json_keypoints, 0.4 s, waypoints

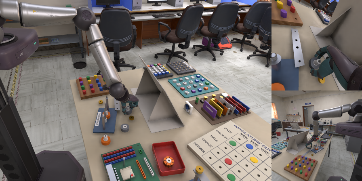R 577 117 23, 0 0 -100, 54 84 0, 46, tips 15 16 124, 23 77 125, 6 77 125, -10 40 66, -21 39 59. Camera 604 -729 749, 1 82 -57, 100 1 4
{"arm": {"points": [577.3, 116.9, 142.7, 559.5, 89.1, 22.7, 595.0, 145.1, 22.7], "thumb": [15.1, 15.9, 124.2], "index": [23.4, 77.4, 125.1], "middle": [5.9, 77.0, 125.2], "ring": [-9.9, 40.4, 65.8], "little": [-21.5, 38.9, 59.4]}}

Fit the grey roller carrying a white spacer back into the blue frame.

{"arm": {"points": [577.2, 117.5, 138.8, 565.4, 98.9, 18.8, 589.1, 136.2, 18.8], "thumb": [15.0, 24.7, 123.4], "index": [23.5, 70.7, 125.2], "middle": [5.8, 70.0, 124.5], "ring": [-9.9, 40.4, 65.4], "little": [-21.0, 39.0, 59.2]}}
